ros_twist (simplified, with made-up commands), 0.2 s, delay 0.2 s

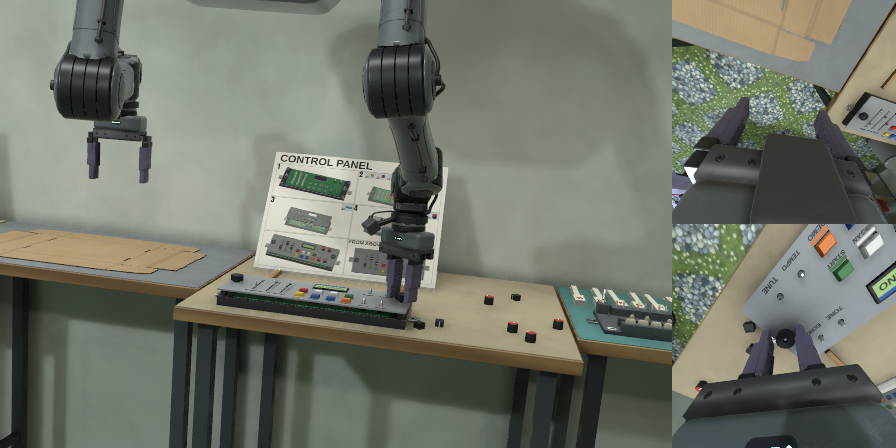R 138 -295 52, -1 0 -100, 67 74 -1, 32. L 253 299 215, 0 0 -100, 0 -100 0, 94. Base. Camera -1247 -235 401, 99 5 -16, 7 -99 8

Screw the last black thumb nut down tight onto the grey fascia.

right_twist: {linear: {x: -0.001, y: -0.002, z: -0.002}, angular: {x: -0.03, y: -0.02, z: 1.03}}
right_gripper: {position: 0.038}
left_twist: {linear: {x: 0.000, y: 0.000, z: 0.000}, angular: {x: 0.00, y: 0.00, z: 0.00}}
left_gripper: {position: 0.094}
cmd_vel: {linear: {x: 0.000, y: 0.000}, angular: {z: 0.00}}
